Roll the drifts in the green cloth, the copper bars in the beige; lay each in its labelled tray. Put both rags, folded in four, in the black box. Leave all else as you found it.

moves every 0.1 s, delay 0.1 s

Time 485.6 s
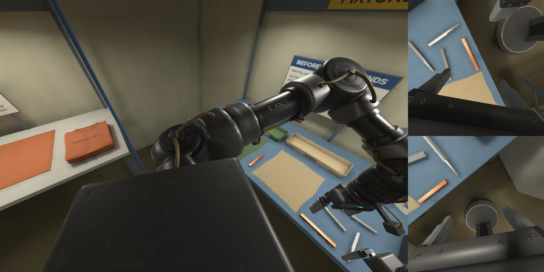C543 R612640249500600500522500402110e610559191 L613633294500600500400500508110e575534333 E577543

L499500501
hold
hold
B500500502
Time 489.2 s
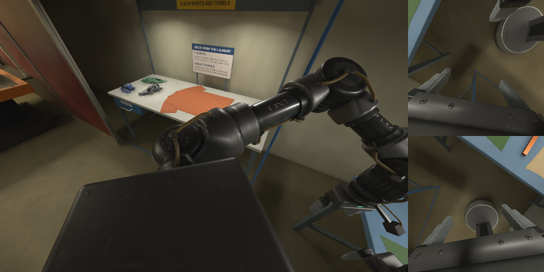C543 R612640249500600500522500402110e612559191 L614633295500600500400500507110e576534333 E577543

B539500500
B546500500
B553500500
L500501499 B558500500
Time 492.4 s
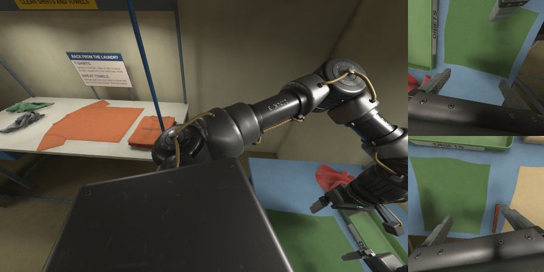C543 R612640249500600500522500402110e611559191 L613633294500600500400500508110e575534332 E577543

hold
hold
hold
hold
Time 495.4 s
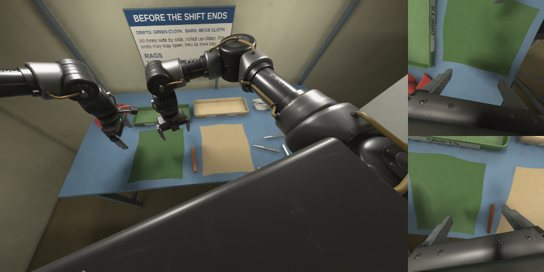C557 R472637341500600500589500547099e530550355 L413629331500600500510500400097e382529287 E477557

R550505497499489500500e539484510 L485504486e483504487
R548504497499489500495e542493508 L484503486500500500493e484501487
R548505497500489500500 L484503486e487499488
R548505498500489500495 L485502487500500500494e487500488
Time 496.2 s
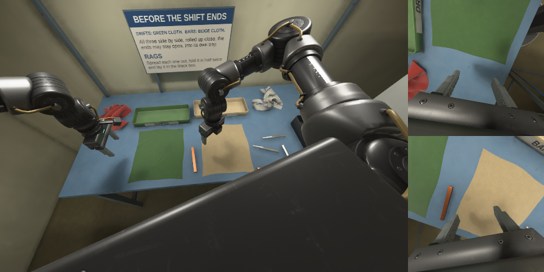C557 R513641339500600500569500572077e566546358 L400631320500600500510500400072e369530276 E477557

R549505498500489499500 L485502487
R549505497500489499494 L485502486500500500494
R548506497500489500500 L485502486
R547505497500490500495 L485503487500500500494
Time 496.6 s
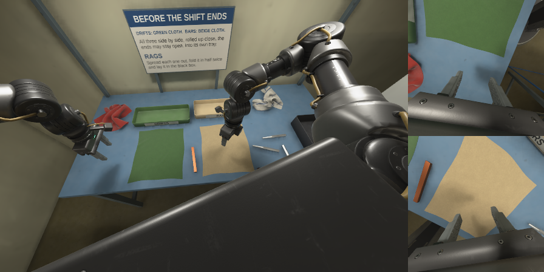C557 R533643337500600500556500583066e588548354 L393632315500600500510500400059e364530270 E477557

R549505498500490500500e553500478 L484503487
R549505498500489499494 L485503487500500500493
R548505498500489499500 L485502487
R548505497500489500495 L485502487500500501494e488509485
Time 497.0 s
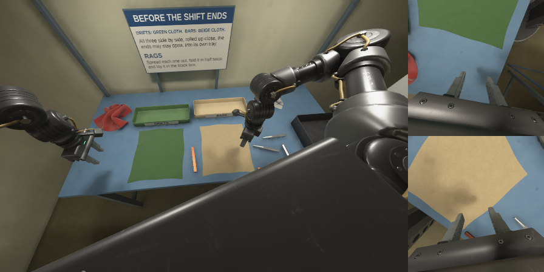C557 R554644337500600500543500590055e610549343 L387633309500600500510500400046e359530264 E477557

R549506497500489500500 L485503486e488509484
R547506498500490500496 L486503487
R536510499500493499500 L491502492
R526513501500496499497
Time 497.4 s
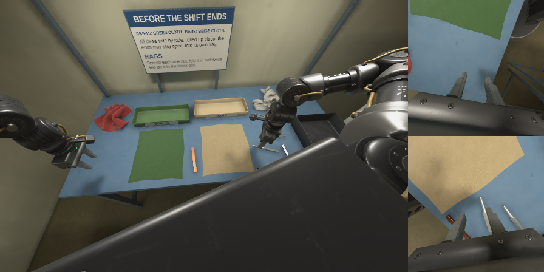C557 R574647336499600500529500596046e628551327 L381634304500600500510500400040e355534258 E477557

R520516502500497499500
R519516503500498500497
R519516503500498500500
R518515501
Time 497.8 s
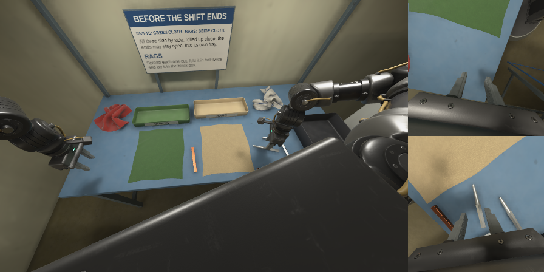C557 R583654336500600500525500597040e633553321 L381634304500600500510500400040e355533257 E477557

R511509500501499500500
R504503500
hold
hold
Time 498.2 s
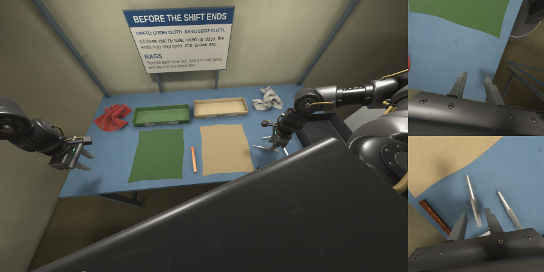C557 R587657337500600500524500597040e634553319 L381634304500600500510500400040e355533258 E477557

hold
R499505500500500500497
R499511500
R499513500
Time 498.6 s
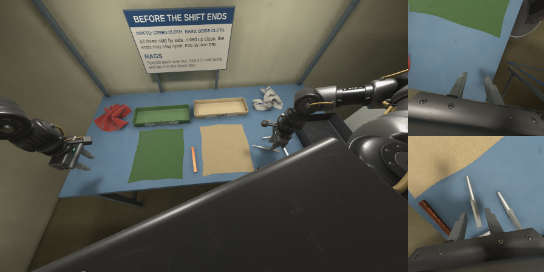C557 R586658337500600500524500597039e633554320 L381634304500600500510500400040e355533258 E477557

R499513500500500500497
R499513500
R499512500
R499510500
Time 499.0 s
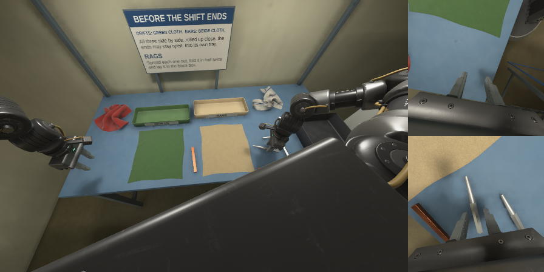C557 R586663337500600500524500597034e632556322 L381634304500600500510500400040e355533258 E477557

R500507501500500500496
R500505500
R500505499
hold
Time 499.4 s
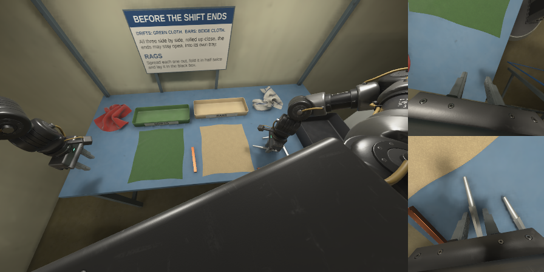C557 R586666337500600500524500597030e631557323 L381634304500600500510500400040e355533258 E477557

R500503500
hold
hold
R500501500500500500490
R500499500500500500480
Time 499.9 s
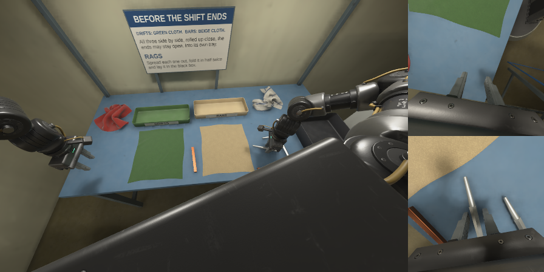C557 R586666337500600500524500597030e631557323 L381634304500600500510500400040e355534258 E477557

hold
R500499500
hold
R500500500500500500492
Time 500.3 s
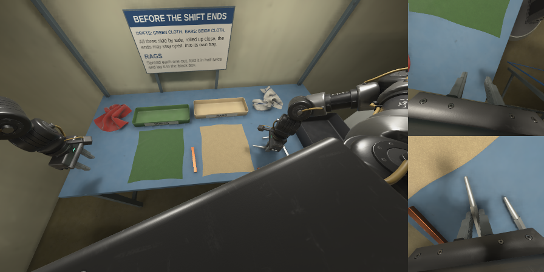C557 R586666337500600500524500597015e631557323 L381634304500600500510500400040e355533258 E477557

R500500500500500500492
hold
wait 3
R497491500
R495483499500499500500
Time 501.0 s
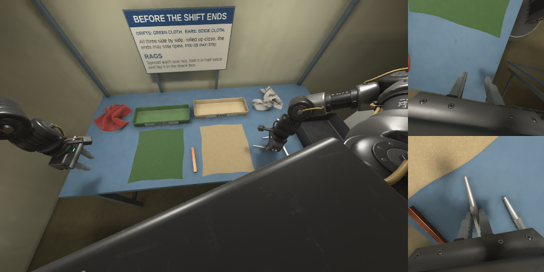C557 R585665337500600500524500597015e631556323 L381634304500600500510500400040e355533258 E477557

R494480499500498500500
R491481499500498500500
R477483499500498500500
R462485498500497500500
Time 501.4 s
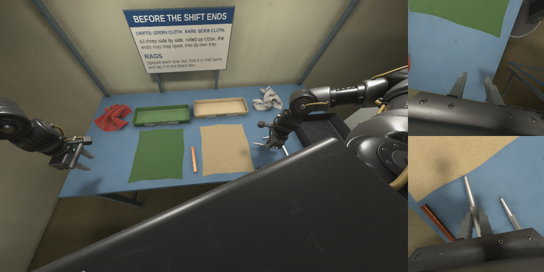C557 R580657337500600500521500598015e630554324 L380634304499600500510500400040e355533258 E477557

R453486498500496500500
R452486499500497500500e458495539
R453487498500497500500e454494538 Le499500499
R454487498499497499500
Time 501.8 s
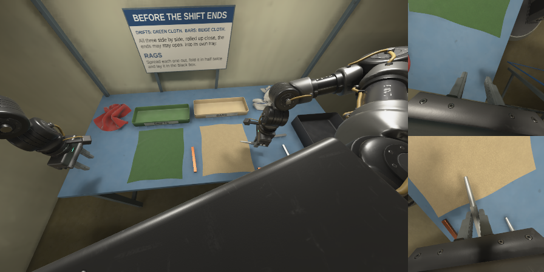C557 R561649336500600501516499599015e614552340 L381633303500600500510500400040e355533257 E477557

R451492497499497500500
R451500496500497500500
R450501497500497501500
R450501497500496501500
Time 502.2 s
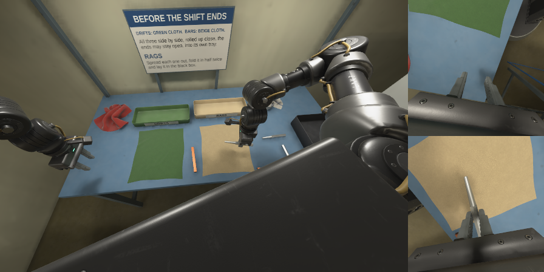C557 R540649335500600500512500599015e591554352 L381634304500600500510500400040e355533258 E477557

R450501496500496500500e442501517
R451501495500497500500e442500513
R450501496500497500500e445501509
R450501497500497500500e447501505
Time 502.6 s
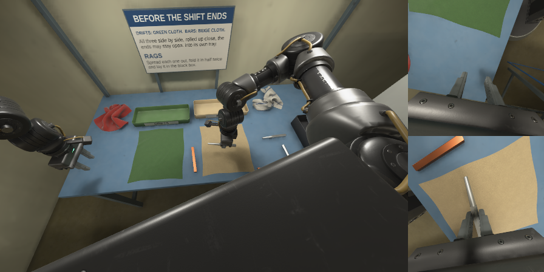C557 R518649333500600500507500600015e567554358 L381634304500600500510500400040e355533258 E477557

R451501497500497501500e450501501
R451501496500497501500
R451501496500497500500
R451501496500497500500
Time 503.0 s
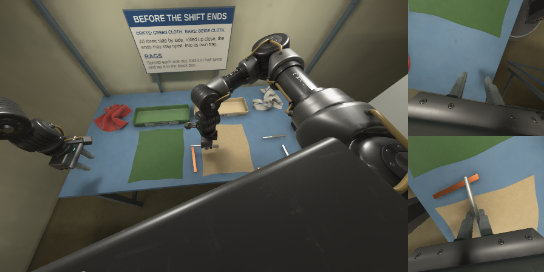C557 R497650332500600500503500600015e545555358 L381634304500600500510500400040e355533258 E477557

R451501496500497501500
R451501497501496501500
R451501497501497500500e454500486
R451501496500497500500e455499484
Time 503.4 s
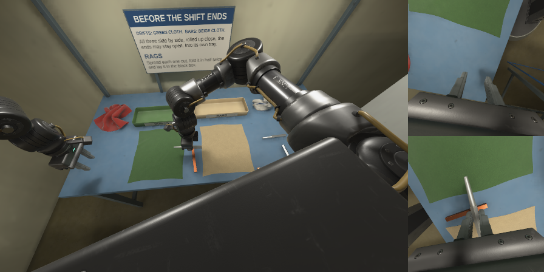C557 R476651330500600500498500600015e526557353 L381634304500600500510500400040e355533258 E477557

R451501497500497500500e458501482
R452502497500497501500e458501480
R461506497500497501500
R469509497
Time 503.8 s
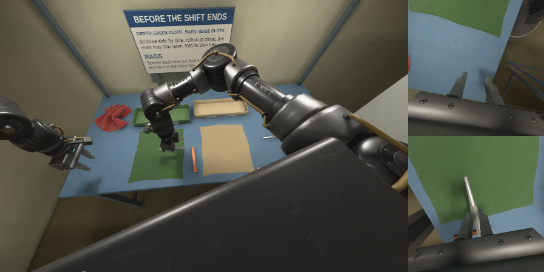C557 R457653329500600499493501600015e509558345 L381635304500600500510500400040e355534258 E477557

R474511497501499500500
R474511498501499500500
R473512497500498501500
R475512497500498501500
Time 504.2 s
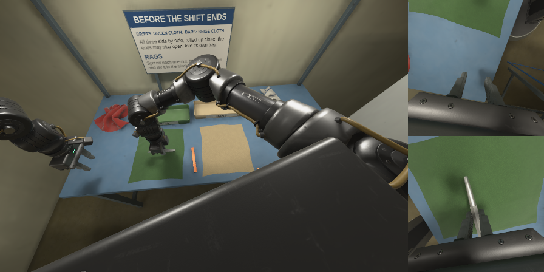C557 R445658328500600500491500600015e499562337 L381635304500600500510500400040e355534258 E477557

R485511499
R495510500
R500510501
R501510500
